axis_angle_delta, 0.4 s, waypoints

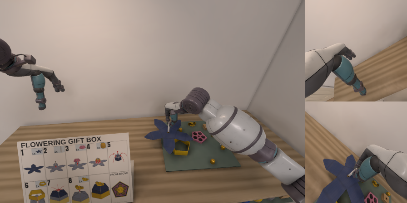R 711 -165 990, 3 6 -100, 97 26 5, 0, tips 21 45 153, 24 69 154, 9 56 79. L 714 370 1197, 0 0 -100, -100 0 0, 119, tips 22 14 152, 30 -130 154, 6 -130 154. Base. Head -6 33. Camera 195 -10 1480, 83 -9 -55, -11 -99 0

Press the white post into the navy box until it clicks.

right position: -6.0 -14.4 0.8; rotation: -0.02 1.00 0.04 0.6; thumb: 0.3 1.4 -0.4; index: 0.2 -1.4 -0.5; middle: 0.0 0.0 0.0
left position: 0.0 0.0 0.0; rotation: 0.88 0.46 0.14 0.1
base: 0.0 0.0 0.0
